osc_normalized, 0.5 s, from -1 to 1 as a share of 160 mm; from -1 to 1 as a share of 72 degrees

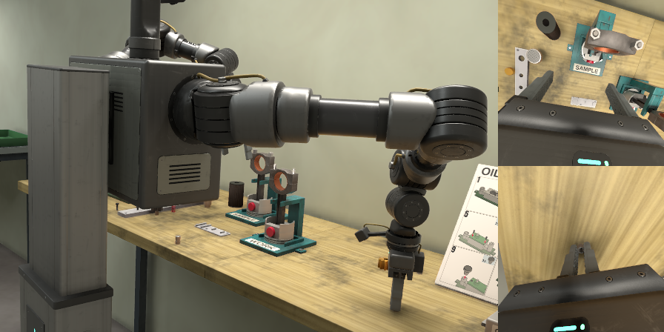R 430 -410 877, 0 0 -100, 81 59 0, 13. L 545 299 1074, 26 1 -97, 9 -100 2, 99. Base. Camera -503 -1024 1343, 63 76 -18, 77 -63 6

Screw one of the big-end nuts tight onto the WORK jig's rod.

[0.005, 0.010, 0.105, 0.000, 0.001, 0.008, 1.00, 0.000, 0.000, 0.000, 0.000, 0.000, 0.000, -0.80, 0.000, 0.000, 0.000]
